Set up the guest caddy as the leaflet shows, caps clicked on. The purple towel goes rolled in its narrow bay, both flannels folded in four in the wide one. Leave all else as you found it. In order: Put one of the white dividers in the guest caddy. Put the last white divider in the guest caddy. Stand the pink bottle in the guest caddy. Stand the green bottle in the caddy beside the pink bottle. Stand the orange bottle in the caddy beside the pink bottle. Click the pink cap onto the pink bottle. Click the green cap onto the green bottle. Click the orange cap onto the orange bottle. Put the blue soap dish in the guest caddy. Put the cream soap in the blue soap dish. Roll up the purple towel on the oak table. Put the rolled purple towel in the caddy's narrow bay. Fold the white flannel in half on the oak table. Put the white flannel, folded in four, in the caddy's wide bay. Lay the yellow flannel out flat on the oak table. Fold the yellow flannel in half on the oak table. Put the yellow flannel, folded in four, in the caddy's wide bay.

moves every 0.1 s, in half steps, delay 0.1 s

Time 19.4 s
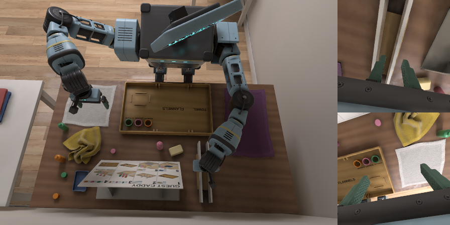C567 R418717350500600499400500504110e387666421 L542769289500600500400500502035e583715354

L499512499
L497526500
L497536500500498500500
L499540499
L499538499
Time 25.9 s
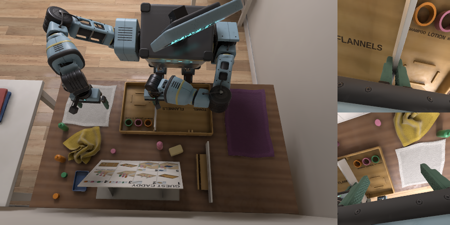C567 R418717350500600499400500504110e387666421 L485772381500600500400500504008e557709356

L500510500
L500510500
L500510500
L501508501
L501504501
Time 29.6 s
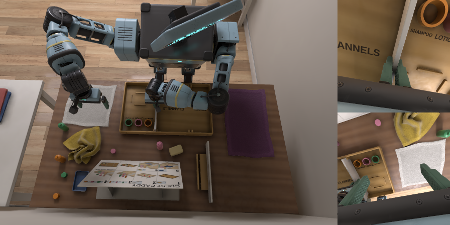C567 R418717350500600499400500504110e387666421 L485780381500600500400500504008e557714356

L500514500
L500516500
hold
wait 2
L501514501500500500526
L501512501
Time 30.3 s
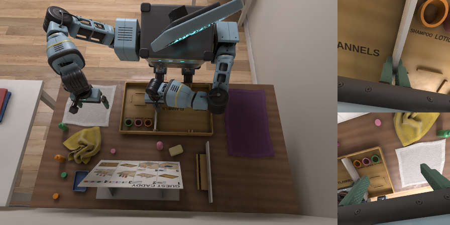C567 R418717350500600499400500504110e387666421 L485781381500600500400500504013e557714356

L500504500
L500494500
L500492500
L500492500
hold
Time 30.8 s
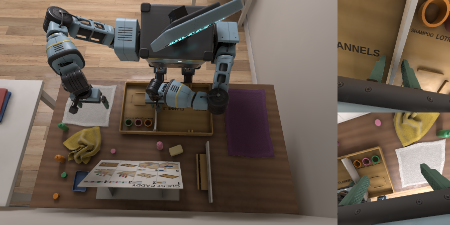C567 R418717350500600499400500504110e387666421 L485781381500600500400500504034e557714356

L500498500
hold
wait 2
L500488500
L500474500
L500456500
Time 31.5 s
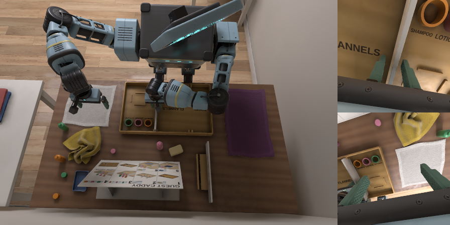C567 R418717350500600499400500504110e387666421 L485779381500600500400500504034e557713356

L501438499
L507430495
L516432488e524460500
L539454471e549472496
L561476455e575490491
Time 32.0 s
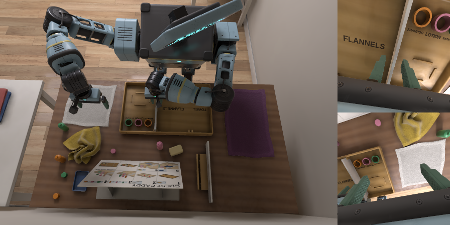C567 R418717350500600499400500504110e387666421 L488762379500600500400500504034e564704356

L573492447e583500494
L575498446e586502496
L573498447500498500500
L573498447
L572498446
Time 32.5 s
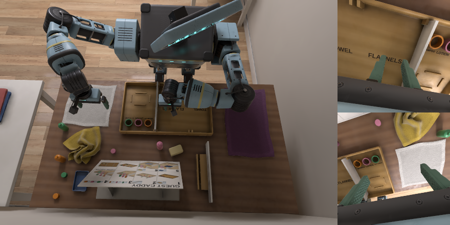C567 R418717350500600499400500504110e387666421 L508760364500600500400500503034e587705356

L575500446501500499500
L575500446
L572500446e568502520
L572498443
L569498441
